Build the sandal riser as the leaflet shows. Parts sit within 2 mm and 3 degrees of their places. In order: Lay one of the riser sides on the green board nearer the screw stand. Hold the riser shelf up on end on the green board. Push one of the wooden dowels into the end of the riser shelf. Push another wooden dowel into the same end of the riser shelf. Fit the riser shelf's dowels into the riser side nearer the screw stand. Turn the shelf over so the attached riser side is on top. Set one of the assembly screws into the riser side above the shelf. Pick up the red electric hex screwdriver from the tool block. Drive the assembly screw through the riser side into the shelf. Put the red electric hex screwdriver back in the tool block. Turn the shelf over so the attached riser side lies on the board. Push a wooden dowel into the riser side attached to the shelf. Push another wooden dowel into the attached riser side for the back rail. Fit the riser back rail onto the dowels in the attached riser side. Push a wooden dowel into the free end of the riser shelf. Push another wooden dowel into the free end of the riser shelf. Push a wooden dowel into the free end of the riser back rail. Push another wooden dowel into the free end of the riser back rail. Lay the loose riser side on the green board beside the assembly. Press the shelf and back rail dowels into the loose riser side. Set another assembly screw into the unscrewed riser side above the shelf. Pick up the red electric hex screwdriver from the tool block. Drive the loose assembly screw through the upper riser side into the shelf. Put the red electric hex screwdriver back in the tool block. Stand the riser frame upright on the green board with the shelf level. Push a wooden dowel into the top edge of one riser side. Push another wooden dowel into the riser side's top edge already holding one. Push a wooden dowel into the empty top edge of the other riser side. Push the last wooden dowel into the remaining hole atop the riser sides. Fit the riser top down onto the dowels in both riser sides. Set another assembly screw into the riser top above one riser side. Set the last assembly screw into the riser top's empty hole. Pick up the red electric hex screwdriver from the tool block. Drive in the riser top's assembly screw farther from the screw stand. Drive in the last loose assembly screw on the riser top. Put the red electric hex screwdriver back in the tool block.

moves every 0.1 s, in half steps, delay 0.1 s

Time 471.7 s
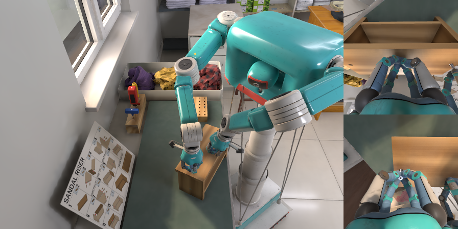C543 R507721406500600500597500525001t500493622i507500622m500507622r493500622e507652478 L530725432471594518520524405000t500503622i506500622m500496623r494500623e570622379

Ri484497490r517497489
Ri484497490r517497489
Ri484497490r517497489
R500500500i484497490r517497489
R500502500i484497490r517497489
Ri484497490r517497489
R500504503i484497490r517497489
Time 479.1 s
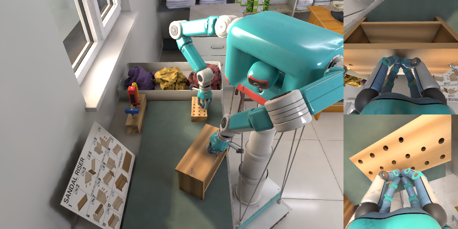C543 R532756540500600500597500526006t500490624i510500624m500510624r490500624e502659590 L530725432471594518520525405000t500503622i506500622m500496623r494500623e570622379

Rt500514491i481500487m500481487r519500487
Ri484500489m500484489r516500489
R500498500i484500490
hold
hold
R500492500
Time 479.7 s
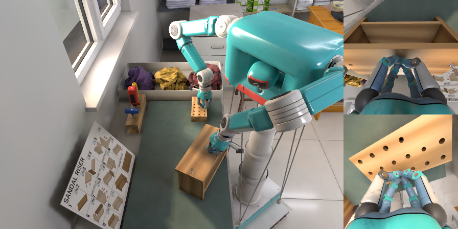C543 R532756539500600500597500526001t500492622i507500621m500507622r493500622e502659590 L530725432471594518520524405000t500503622i506500622m500496623r494500623e570622379

R500484500
R495470494502500499500
R487456485502502496500
R474450462504502492500
R459450438508502488500
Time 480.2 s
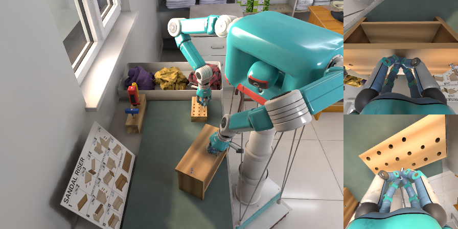C543 R530749538502600501597497525001t500492622i507500621m500507622r493500622e500655590 L530725432471594518520524405000t500503622i506500622m500496623r494500623e570622379

R452448416511502486500
R453444404513502481500
R465438400513502481500i485499491m500485491r516499490
R477434400512502483500
R493430400510502484500
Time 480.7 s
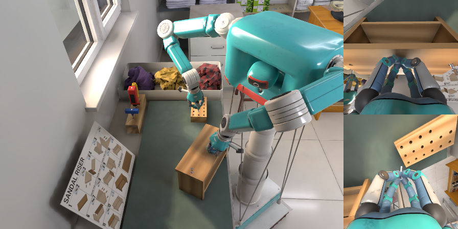C543 R519734514517598511596481523001t500492622i507500621m500507622r493500622e487652572 L530725432471594518520524405000t500503622i506500622m500496623r494500623e570622379

R504426401508502488500
R518424405505502493500
R529426406
R543432408495500504500
R553438407492498512500i485499491r516499490
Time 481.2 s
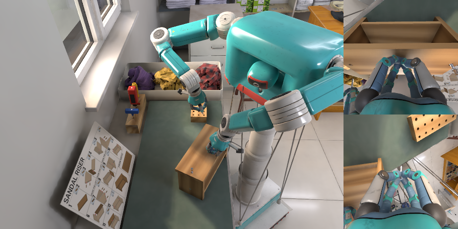C543 R524714488524596516594473521001t500492622i507500621m500507622r493500622e479651546 L530725432471594518520524405000t500503622i506500622m500496623r494500623e570622379

R562456411487498519500i485499491r516499490
R564478414482498525500i485499491r516499490
R555502429482496525500i485499491r516499490e525506392
R544522449485496520500i485499491r516499490
R526530471490498513500i485499491r516499490
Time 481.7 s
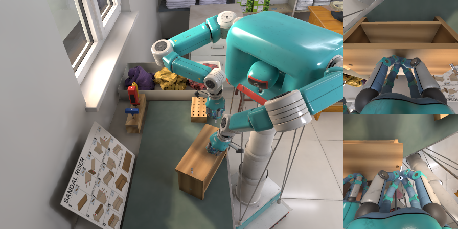C543 R538709466504600503597495526001t500492622i507500621m500507622r493500622e482651515 L530725432471594518520525405000t500503622i506500622m500496623r494500623e570622379

R510526490i485499491r516499490
R502514499i485499491r516499490
Ri485498491r516498490
Ri485498491r516498490
R500498500i485498491r516498490
Ri485498491r516498490
Ri485498491r516498490
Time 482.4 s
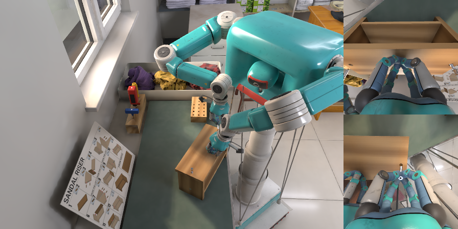C543 R540713463500600500597500526001t500492622i507500621m500507622r493500622e485654509 L530725432471594518520525405000t500503622i506500622m500496623r494500623e570622379

R500500500i485498491r516498490
R500502500i485498491r516498490
R501506502498502501500i485498491r516498489
R501512502i485498491r516498489
R501516502i485498491r516498489
R500518500i485498491r516498490
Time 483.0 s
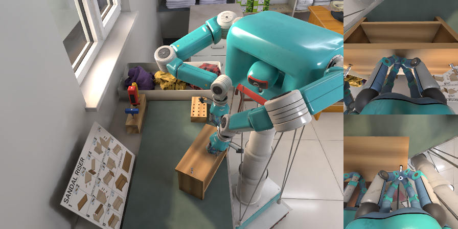C543 R540716463500600500597500525001t500492622i507500622m500507622r493500622e485656510 L530725432471594518520525405000t500503622i506500622m500496623r494500623e570622379

R500520500i485498491r516498490
R501520502i485498491r516498490
R501514502i485498490r516498489
R500510500i485498490r516498489
Ri485498490m500485491r516498489
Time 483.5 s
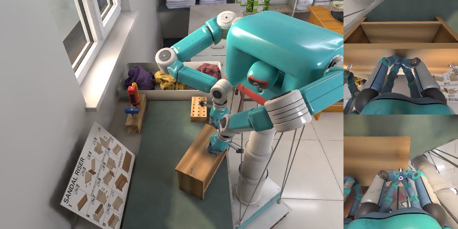C543 R540721463500600499597500525001t500492622i507500621m500507622r493500622e486659510 L530725432471594518520525405000t500503622i506500622m500496623r494500623e570622379

Ri485498491r516498489
Ri485498491r516498490
Ri485498491r516498490
Ri485498491r516498490
R500500500i485498490r516498489
R500502500i485498490r516498489
R501502502t500512492i485497490r516498489
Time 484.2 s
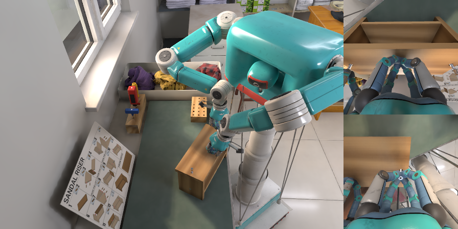C543 R540721463500600499597500525001t500492622i507500621m500507622r493500622e486659510 L530725432471594518520525405000t500503622i506500622m500496623r494500623e570622379

R500504503i485497491r516498490
Ri485497491r516498490
Ri485497491r516498490
Ri485497491r516497490
Ri485497491r516497490
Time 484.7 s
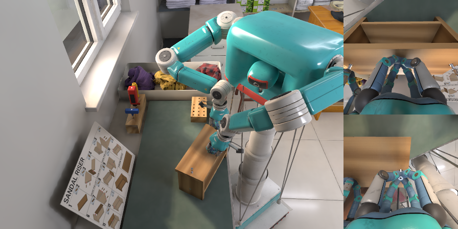C543 R540722463500600499597500525001t500493622i507500621m500507622r493500621e486659511 L530725432471594518520525405000t500503622i506500622m500496623r494500623e570622379

Ri486498492m501486492r515498491
Rt500506497i493499496m500493496r508499496
Rt500499500i499500500m500500501r500500501
Rt500498500i502500500m500502500r498500500
Rt500497500i503500500m500503500r497500500
R500502500t500497500i504500500m500504499r497500499
Rt500491500i510500500m500511500r490500500
Rt500483501i518500501m500519501r481500501
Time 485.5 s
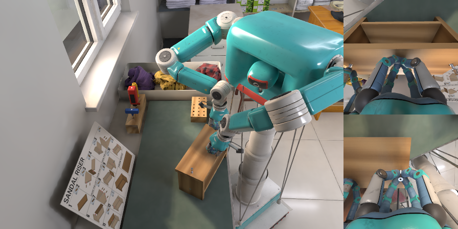C543 R540722463500600500597500525008t500489622i511500622m500510622r490500622e486660511 L530725432471594518520525405000t500503622i506500622m500496623r494500623e570622379

Rt500476501i525500501m500525501r475500501
Rt500478501i522500502m500522501r477500501
Ri515500501m500515500
Ri508500500m500508500
hold
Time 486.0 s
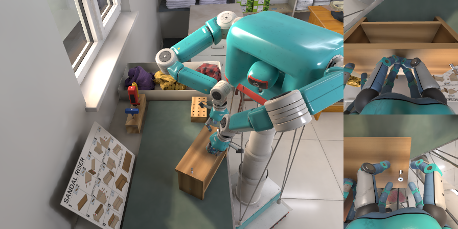C543 R540722463500600500597500525062t500461623i537500623m500537623r463500623e486660511 L530725432471594518520525405000t500503622i506500622m500496623r494500623e570622379

hold
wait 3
R501496502
R500490500
R494474502500502500500
R485458504499506498500
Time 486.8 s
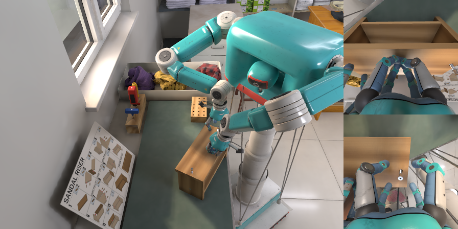C543 R540721463500600499597500525065t500460623i540500623m500539623r461500623e486659511 L530725432471594518520525405000t500503622i506500622m500496623r494500623e570622379

R465446513500518497500
R438438525500532497500
R414438537499542496500
R399444547499548496500
R393450556500550497500
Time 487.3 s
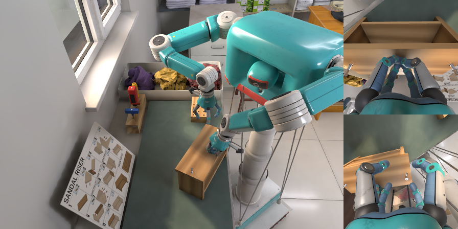C543 R525706470503600498600497499065t500460623i540500623m500539623r461500623e479649524 L530725432471594518520525405000t500503622i506500622m500496623r494500623e570622379

R394456560500550497500
R394462563499550498500
R395468568500550500500
R395474573500548500500
R396480575498548501500
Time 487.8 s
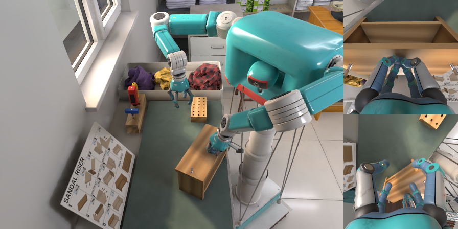C543 R496696487503600496589495454065t500460623i540500623m500539623r461500623e479636557 L530725432471594518520525405000t500503622i506500622m500496623r494500623e570622379

R398484578497548503500
R400490579497548503500
R399496582495546504500
R401504584497546505500
R403510584495548507500
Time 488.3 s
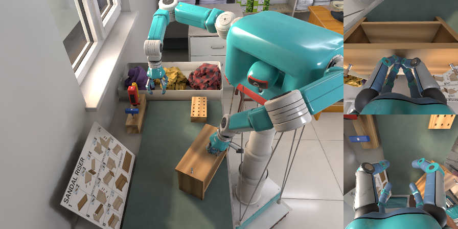C543 R468694508499600492560494420065t500460623i540500623m500539623r461500623e489627579 L530725432471594518520525405000t500503622i506500622m500496623r494500623e570622379

R406516584492548506500
R408524586491548508500
R409532585491550508500
R415540580489550509500e508504509
R424546575488550507500
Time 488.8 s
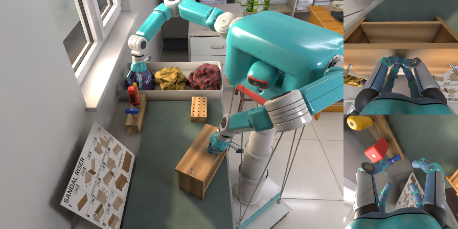C543 R443701531488598486519489402065t500460623i540500623m500539623r461500623e496624588 L530725432471594518520525405000t500503622i506500622m500496623r494500623e570622379

R440542559489542506500
R460532540494530505500
R478518521495516504500
R492506506
hold
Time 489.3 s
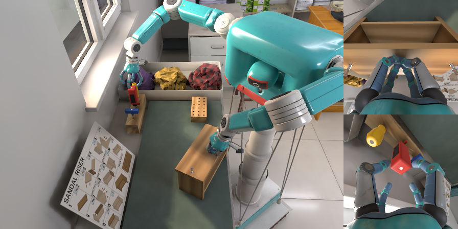C543 R431709542480597483491481402065t500460623i540500623m500539623r461500623e496628588 L530725432471594518520525405000t500503622i506500622m500496623r494500623e570622379

hold
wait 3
R502496499
hold
hold
R500500500
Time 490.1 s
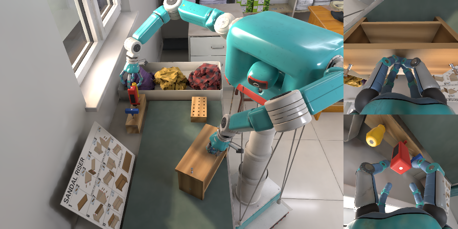C543 R431709542480597483492482402065t500460623i540500623m500539623r461500623e496628588 L530725432471594518520525405000t500503622i506500622m500496623r494500623e570622379

R500506500
R501514502
R501526502
R502536499
R502548499
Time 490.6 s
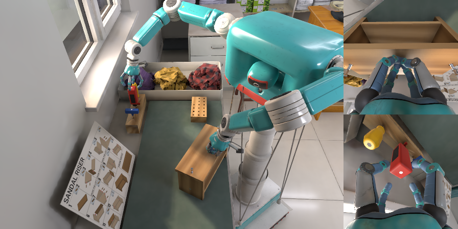C543 R431714542480597483492482402065t500460623i540500623m500539623r461500623e495629588 L530725432471594518520525405000t500503622i506500622m500496623r494500623e570622379

R500554500
R500556500
R503552500
R503540500
R500526500
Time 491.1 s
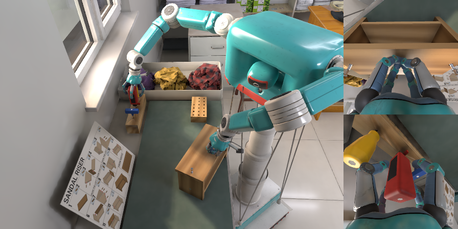C543 R431728542480597483492481402065t500460623i540500623m500539623r461500623e493638585 L530725432471594518520525405000t500503622i506500622m500496623r494500623e570622379

hold
R500502500
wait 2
Rt500505500i496500500m500496500r504500500
Ri495500500m500495500r505500500
Rt500506500r505500500
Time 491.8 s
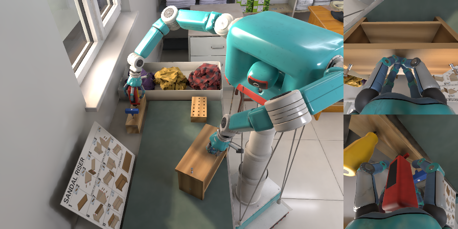C543 R431731542480597484492482402064t500461623i539500623m500539623r461500623e493640584 L530725432471594518520525405000t500503622i506500622m500496623r494500623e570622379

Rt500506500i495500500m500495500r505500500
Rt500506500i495500500m500495500r505500500
Rt500506500i495500500m500495500r505500500
Rt500506500i495500500m500495500r505500500
Rt500506500i495500500m500495500r505500500
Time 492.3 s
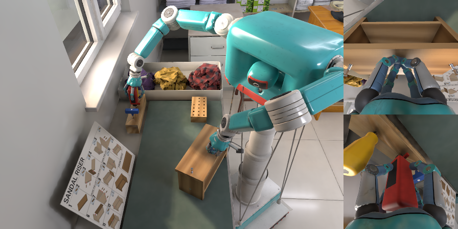C543 R431731542480597483492482402048t500470623i532500623m500532623r469500623e493640584 L530725432471594518520525405000t500503622i506500622m500496623r494500623e570622379

Rt500506500i495500500m500495500r505500500
Rt500501500i495500500m500495500r502500500
Ri495500500m500500499r500500499
Ri495500500m500500499
Rt500509497i492500497m500490497r510500497
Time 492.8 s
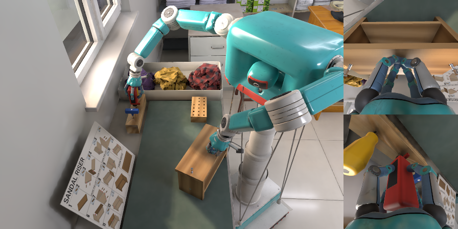C543 R431731542480597484492482402042t500474624i525500623m500529623r471500623e493640584 L530725432471594518520525405000t500503622i506500622m500496623r494500623e570622379

Rt500522490i475500487m500471487r529500487
Rt500528484i466500478m500462478r538500478
hold
R500496500500502500500t500526485r535500479
hold
hold
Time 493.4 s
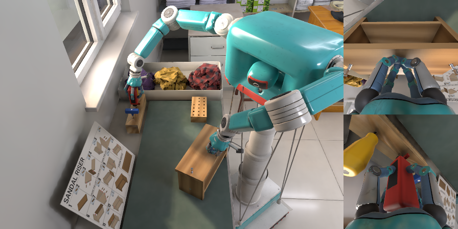C543 R431731542480597484491482402036t500477623i523500622m500526623r474500622e493640584 L530725432471594518520524405000t500503622i506500622m500496623r494500623e570622379

hold
hold
R500494500
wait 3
R500486500
R500476500
R500460500
R500446500t500527484i465500477m499463476r537500477
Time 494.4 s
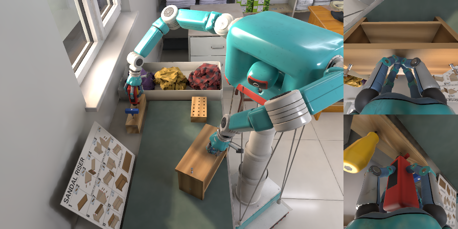C543 R431729542480597484491482402036t500477623i523500622m500526623r474500622e493639585 L530725432471594518520524405000t500503622i506500622m500496623r494500623e570622379

R500436500t500530482i462500473m499459472r540500473
R500432500t500532478i459500468m500456467r543500468
R500434500t500534477i458500466m500455465r544500466
R500442500
R500456500t500533477
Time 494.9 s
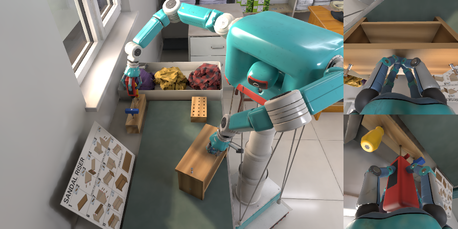C543 R431713542480597484491482402036t500477623i523500622m500526622r474500622e495631588 L530725432471594518520525405000t500503622i506500622m500496623r494500623e570622379

R502472499
R500484500
hold
hold
hold
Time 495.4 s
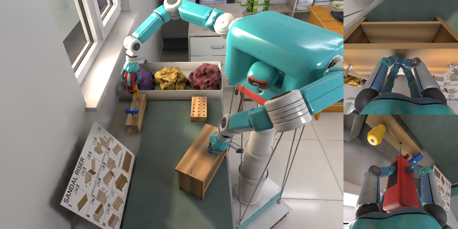C543 R431707542480597484491482402036t500477623i523500622m500526622r474500622e496628589 L530725432471594518520525405000t500503622i506500622m500496623r494500623e570622379

hold
R503498500
hold
R503498500
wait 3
R510490487e497492497
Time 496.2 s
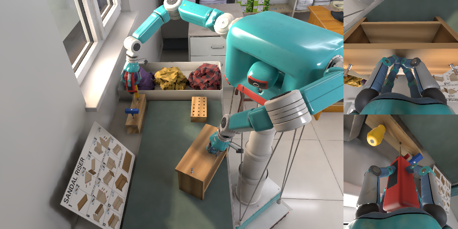C543 R431708542480597484491482402036t500477623i523500622m500526622r474500622e496628589 L530725432471594518520525405000t500503622i506500622m500496623r494500623e570622379

R520484468e495490494
R536472440499498498500e494490492
R552466419e492494491
R561458404499500498500e489496486
R564458398499500496500e482500478
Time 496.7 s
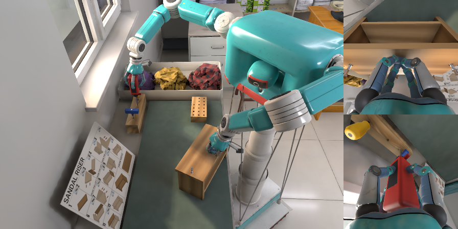C543 R440702528481597484491482402036t500477623i523500622m500526622r474500622e496625588 L530725432471594518520525405000t500503622i506500622m500496623r494500623e570622379

R563456397i458501465m499455465r544501466e475502466
R564458396497498497500e471506459
R564456396
R563454397497500497500
R562454395499500496500
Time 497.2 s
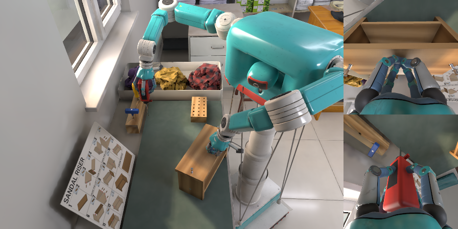C543 R457692500484597482492481402036t500477623i523500622m500526622r474500622e489627579 L530725432471594518520524405000t500503622i506500622m500496623r494500623e570622379

R562454395499498496500
R562454395497498497500
R562452395e469498409
R562452395499500498500e474494395
R562454395499500496500e481490391
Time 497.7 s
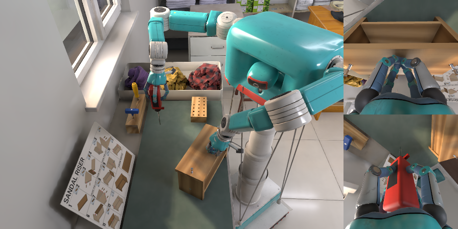C543 R474680471486597481492480402036t500477623i523500622m500526622r474500622e479629557 L530725432471594518520524405000t500503622i506500622m500496623r494500623e570622379

R559454395
R560456397
R559454395499498498500
R558458393i458501465m499455465r544501466
R558464391500500500500i458501465m499455465r544501466
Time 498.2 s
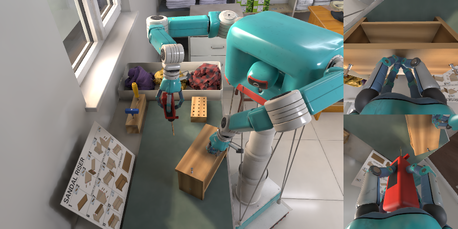C543 R490669443489598481492480402036t500477623i523500622m500526622r474500622e477626526 L530725432471594518520525405000t500503622i506500622m500496623r494500623e570622379

R557472389501502502500i458501465m499455465r544501466
R555488390502502506500i458501465m499455465r544501466
R554506396504502507500i458501465m499455465r544501466
R546524414504502507500i458501465m499455465r544501466e557500409
R533536437502502506500i458501465m499455465r544501466e546508436
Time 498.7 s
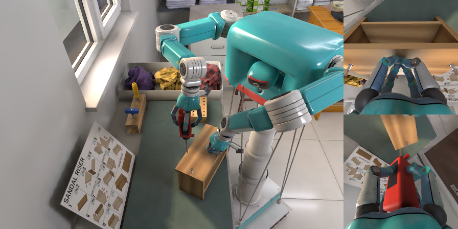C543 R504667414485598484491483402036t500477623i523500622m500526622r474500622e489623494 L530725432471594518520525405000t500503622i506500622m500496623r494500623e570622379

R519532464i458501465m499455465r544501466
R510520487500500503500i458501465m499455465r544502466
R502506499i458501465m499455465r544502466
Ri458501465m499455465r544502466
Ri458502465m499455465r544502466
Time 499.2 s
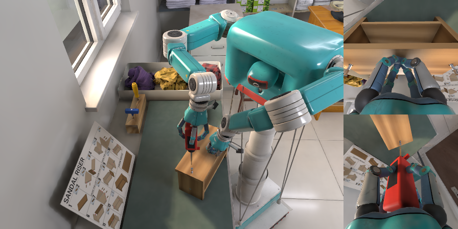C543 R508673407482597485491483402036t500477623i523500622m500526622r474500622e496625484 L530725432471594518520525405000t500503622i506500622m500496623r494500623e570622379

R500496500i458502465m498455465r544502466
Ri458502465m498455465r544502466
Ri458502465m498455465r544502466
R503500503i458502465m498455465r544502466
R503508503i458502465m498455465r544502466
R503516503i458502465m498455465r544502466
R503522503i458502465m498455465r544502466
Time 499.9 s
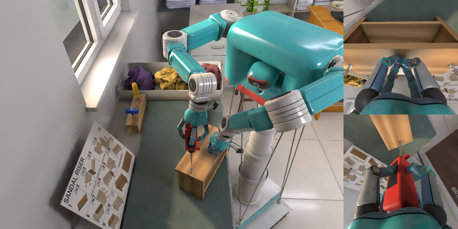C543 R508674407482597485491483402036t500477623i523500622m500526622r474500622e496626485 L530725432471594518520525405000t500503622i506500622m500496623r494500623e570622379

R501520502500502500500i458502465m498455465r544502466
R500518500t500533478i458502465m498455465r544502466
R500514500i458502465m498455465r544502466
R500512500i458502465m498455465r544502466
R500516500i458502465m498455465r544502466
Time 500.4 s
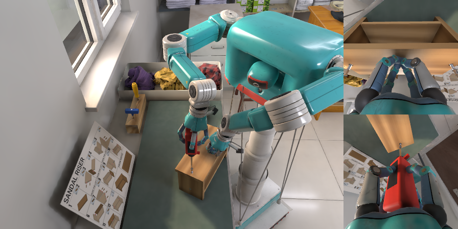C543 R508680407482597485490483402036t500477623i523500622m500526622r474500622e496629484 L530725432471594518520525405000t500503622i506500622m500496623r494500623e570622379

R500522500i458502465m498455465r544502466
R500520500i458502465m498455465r544502466
R498522501502500499500i459502466m498455465r544502466
R498524501t500533477
hold
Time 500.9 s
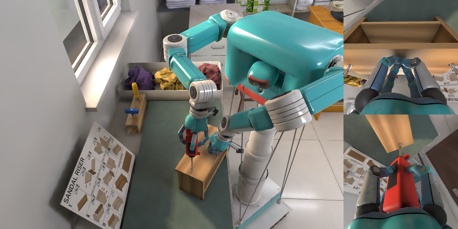C543 R508681407482597484491482402035t500477622i523500622m500526622r474500622e496630484 L530725432470594518520524405000t500503622i506500622m500496623r494500623e570622379

R498524501
hold
hold
R498522501
hold
